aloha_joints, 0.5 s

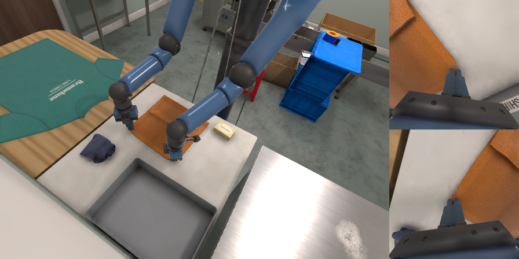R joints 4 20 65 3 -88 -43, 545 -234 15, -3 5 -100, -64 77 6, 3. L joints -19 33 44 3 -79 -32, 570 30 15, -5 -4 -100, 77 63 -7, 4. Torso joints 762. Base. Camera 932 242 800, -56 -22 -80, -50 86 11
[-0.337, 0.583, 0.763, 0.059, -1.378, -0.556, 0.04, 0.063, 0.356, 1.136, 0.051, -1.529, -0.758, 0.03, 0.762, 0.000, 0.000, 0.000]

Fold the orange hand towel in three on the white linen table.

[-0.372, 0.441, 1.109, 0.015, -1.562, -0.648, 0.01, 0.036, 0.248, 1.396, 0.009, -1.658, -0.867, 0.00, 0.762, 0.000, 0.000, 0.000]
